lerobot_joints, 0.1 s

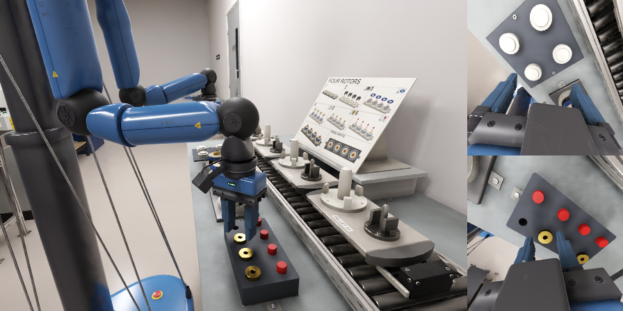R joints 25 -6 101 0 -95 -71, 370 -352 24, 0 0 -100, 71 -70 0, 40. L joints 22 -3 110 0 -107 24, 389 339 90, 0 0 -100, 72 -70 0, 94. Torso joints 845. Base. Camera 282 -776 322, 17 93 -31, 98 -19 -3
{"right_j1.pos": 25.2, "right_j2.pos": -5.6, "right_j3.pos": 100.5, "right_j4.pos": 0.0, "right_j5.pos": -95.0, "right_j6.pos": -70.7, "right_grip.pos": 42, "left_j1.pos": 21.7, "left_j2.pos": -3.1, "left_j3.pos": 109.7, "left_j4.pos": 0.0, "left_j5.pos": -106.6, "left_j6.pos": 24.1, "left_grip.pos": 100, "t1.pos": 845.0, "forward.pos": 0.0, "left.pos": 0.0, "turn_left.pos": 0.0}

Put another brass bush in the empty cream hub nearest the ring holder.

{"right_j1.pos": 25.2, "right_j2.pos": -5.5, "right_j3.pos": 98.1, "right_j4.pos": 0.0, "right_j5.pos": -92.6, "right_j6.pos": -70.7, "right_grip.pos": 42, "left_j1.pos": 21.7, "left_j2.pos": -3.1, "left_j3.pos": 109.7, "left_j4.pos": 0.0, "left_j5.pos": -106.6, "left_j6.pos": 24.1, "left_grip.pos": 100, "t1.pos": 845.0, "forward.pos": 0.2, "left.pos": 0.2, "turn_left.pos": 0.0}
